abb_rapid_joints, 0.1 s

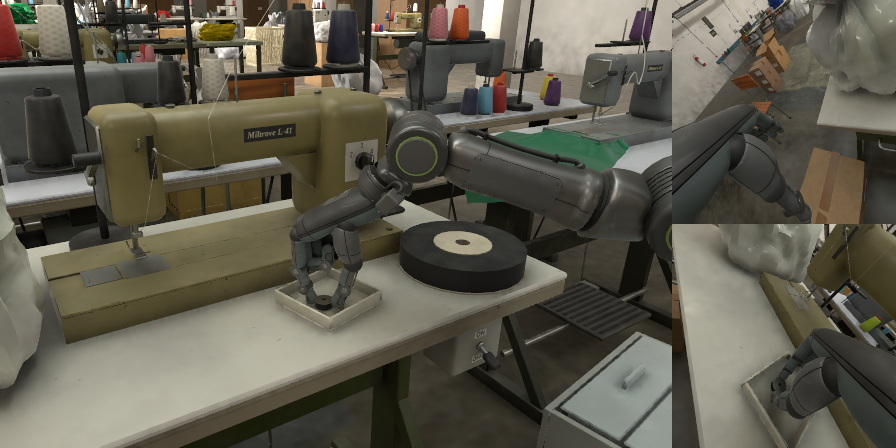R joints -2 16 108 11 -69 10, 528 -359 23, 0 1 -100, 100 -9 0, 10, tips 18 35 148, 18 74 150, 8 53 77, -12 49 69, -26 49 62. L joints 33 13 98 10 -93 11, 729 265 227, 0 0 -100, -100 0 0, 114, tips 18 13 147, 25 -124 148, 5 -124 149, -15 -125 145, -33 -123 122. Torso joints 845. Camera 372 301 403, 19 -91 -37, -98 -21 1
T_ROB_R: MoveAbsJ [-1.9,16.0,108.5,10.8,-69.1,9.9], vmax, fine, tool0;
T_ROB_R: g_MoveTo 10.3;
T_ROB_R: Set_thumb [17.9,35.4,148.3];
T_ROB_R: Set_index [18.3,73.6,150.2];
T_ROB_R: Set_middle [7.5,53.4,77.2];
T_ROB_R: Set_ring [-12.3,49.5,68.6];
T_ROB_R: Set_little [-25.8,48.9,62.2];
T_ROB_L: MoveAbsJ [33.4,13.4,97.5,9.8,-92.6,10.7], vmax, fine, tool0;
T_ROB_L: g_MoveTo 114.2;
T_ROB_L: Set_thumb [17.9,12.6,147.0];
T_ROB_L: Set_index [25.1,-124.1,148.4];
T_ROB_L: Set_middle [4.8,-124.5,149.1];
T_ROB_L: Set_ring [-14.9,-125.3,144.6];
T_ROB_L: Set_little [-33.4,-123.0,122.4];
Set_torso [844.7];

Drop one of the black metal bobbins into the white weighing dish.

T_ROB_R: MoveAbsJ [-1.9,16.0,108.4,10.8,-68.9,9.9], vmax, fine, tool0;
T_ROB_R: g_MoveTo 0.0;
T_ROB_R: Set_thumb [18.0,42.6,146.8];
T_ROB_R: Set_index [19.4,64.8,147.9];
T_ROB_R: Set_middle [7.5,53.3,77.0];
T_ROB_R: Set_ring [-12.5,49.7,68.2];
T_ROB_R: Set_little [-25.4,48.9,62.2];
